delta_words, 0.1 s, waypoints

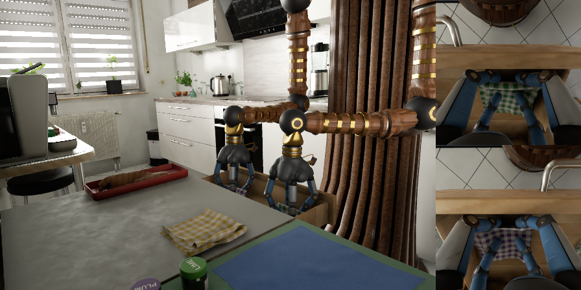R 41 421 1101, -4 100 -3, -15 -3 -99, 51, tips 0 -36 179, 35 0 179, 0 35 179, -35 0 178. L 207 421 879, -4 100 -3, 99 4 -14, 51, tips 0 35 179, 36 0 179, 0 -36 179, -36 0 178. Base. Camera 1100, -1 22 98, 100 5 0

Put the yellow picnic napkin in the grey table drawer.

R right 1 up 9 open 1t500500500i500500500m500500500r500500500 L up 8 away 1 open 1t500500500i500500500m500500500r500500500 B500500500
